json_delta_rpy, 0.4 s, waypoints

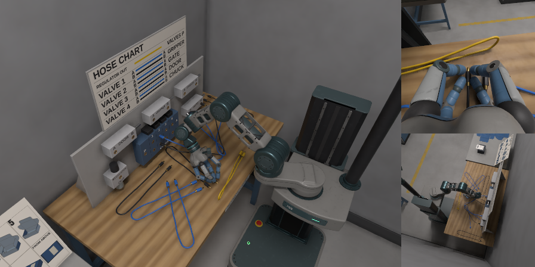R 179 -377 23, 13 72 -68, 61 -59 -52, 20, tips 0 -20 156, 18 0 155, 0 19 155, -19 0 155. Base. Camera 967 29 1146, -62 -38 -69, -53 85 1

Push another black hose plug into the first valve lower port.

{"arm": {"position": {"x": 1.0, "y": 0.8, "z": -2.1}, "rotation": {"roll": -0.5, "pitch": 0.3, "yaw": -0.4}, "grip": 0.00, "thumb": {"thumb_x": 0.0, "thumb_y": 17.6, "thumb_z": -11.2}, "index": {"index_x": -26.3, "index_y": 0.0, "index_z": -17.1}, "middle": {"middle_x": 0.0, "middle_y": -29.8, "middle_z": -20.2}, "ring": {"ring_x": 29.7, "ring_y": 0.0, "ring_z": -20.2}}, "base": {"forward": 0.1, "left": -0.1, "turn_left": 0.0}}
